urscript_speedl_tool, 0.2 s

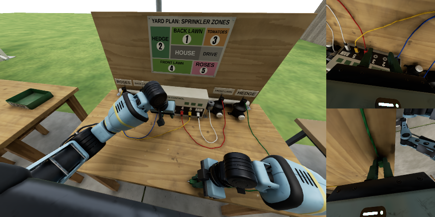R 133 527 115, -38 92 6, -14 1 -99, 15. L 21 421 389, 24 91 33, -95 16 26, 44. Base. Camera 544, 0 69 72, 100 0 0

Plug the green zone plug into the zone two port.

speedl(in_tool([-0.011, -0.005, -0.019, 0.03, -0.02, 0.14]), a=5) # right
rq_move(252) # right
speedl(in_tool([0.011, 0.019, -0.016, -0.02, 0.01, 0.02]), a=5) # left
rq_move(154) # left
set_base([0.000, 0.000, 0.00])
